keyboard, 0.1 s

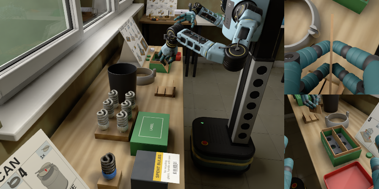R 296 353 1609, -53 30 -79, -83 0 56, 112, tips 19 -66 131, 19 66 131, -19 66 131, -19 -66 131. L 130 469 1175, -14 87 47, 96 1 28, 0, tips 19 6 130, 19 -7 130, -19 -7 130, -19 6 131. Base. Camera 1373, 0 51 86, 100 0 0

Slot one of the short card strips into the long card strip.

L> r3 w17 i1 q4
